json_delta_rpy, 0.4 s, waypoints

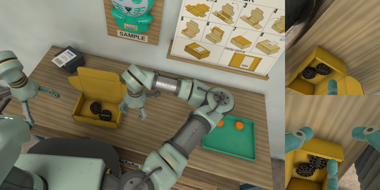R 400 -186 123, 0 0 -100, -95 30 0, 62, tips 0 -39 146, 34 20 147, -34 19 146. L 368 214 176, 0 0 -100, 44 90 0, 142, tips 0 82 147, 70 -41 147, -71 -41 147. Base. Camera -11 -214 884, 54 0 -84, 6 -100 4

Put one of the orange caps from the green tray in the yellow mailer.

{"right": {"position": {"x": 9.2, "y": -161.0, "z": -0.7}, "rotation": {"roll": -0.3, "pitch": 0.4, "yaw": -22.2}, "thumb": {"thumb_x": 0.0, "thumb_y": 0.8, "thumb_z": 0.0}, "index": {"index_x": 0.2, "index_y": 0.2, "index_z": 0.0}, "middle": {"middle_x": -0.2, "middle_y": 0.1, "middle_z": 0.0}}, "left": {"position": {"x": -0.1, "y": -0.5, "z": 0.1}, "rotation": {"roll": 0.1, "pitch": 0.0, "yaw": 0.0}, "thumb": {"thumb_x": 0.0, "thumb_y": 0.1, "thumb_z": -0.5}, "index": {"index_x": 0.3, "index_y": -0.2, "index_z": -0.1}, "middle": {"middle_x": -0.4, "middle_y": -0.1, "middle_z": -0.1}}}
